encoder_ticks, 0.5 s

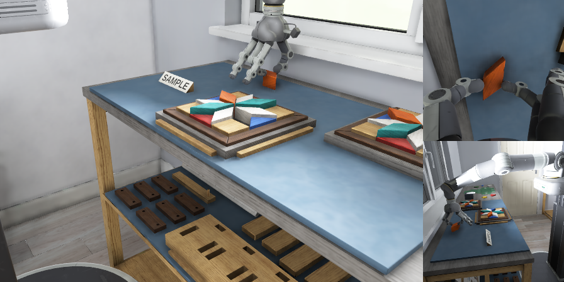R joints -22 85 -59 55 44 81 134, 779 -24 50, 0 0 -100, -100 8 0, 33, tips 0 -31 158, 30 117 164, 0 25 159, -30 120 161. Torso joints 859. Base. Camera -117 -844 375, 57 71 -42, 78 -63 0
1797,3016,1373,2677,2554,2966,3570,33,0,-31,158,30,117,164,0,25,159,-30,120,161,859,0,0,2048

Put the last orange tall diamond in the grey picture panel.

1764,2931,1368,2796,2525,2974,3506,18,0,-25,156,30,108,170,0,18,157,-30,105,172,859,0,0,2048
